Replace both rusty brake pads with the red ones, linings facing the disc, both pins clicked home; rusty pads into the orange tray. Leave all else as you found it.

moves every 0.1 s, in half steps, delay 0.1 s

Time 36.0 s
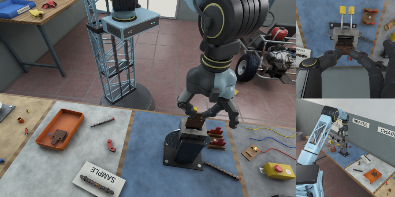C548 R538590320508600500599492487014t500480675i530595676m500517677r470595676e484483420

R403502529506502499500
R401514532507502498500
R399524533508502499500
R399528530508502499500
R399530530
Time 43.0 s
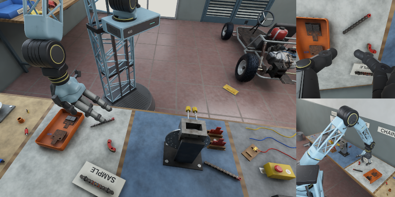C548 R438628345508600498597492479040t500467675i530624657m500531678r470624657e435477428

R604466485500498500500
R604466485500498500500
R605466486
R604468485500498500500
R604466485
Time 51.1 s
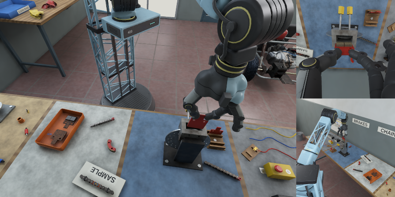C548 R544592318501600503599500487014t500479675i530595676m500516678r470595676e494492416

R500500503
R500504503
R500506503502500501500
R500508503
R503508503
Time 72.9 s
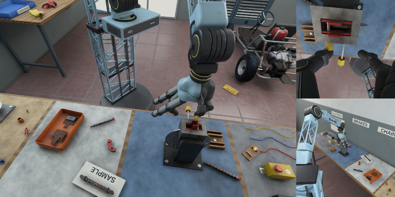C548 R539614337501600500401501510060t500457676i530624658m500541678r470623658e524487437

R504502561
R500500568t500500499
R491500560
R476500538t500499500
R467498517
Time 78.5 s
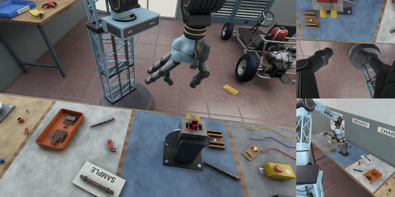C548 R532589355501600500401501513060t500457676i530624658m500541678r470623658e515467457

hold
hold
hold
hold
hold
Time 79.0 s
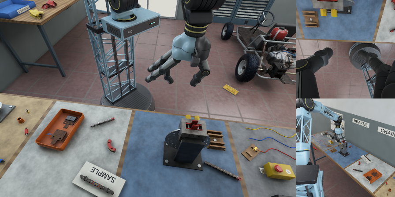C548 R532589356501600500401501513060t500457676i530624658m500541678r470623658e515467457

hold
hold
hold
hold
hold
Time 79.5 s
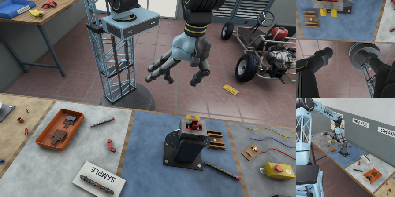C548 R532589356501600500401501513060t500457676i530624658m500541678r470623658e515467457

done
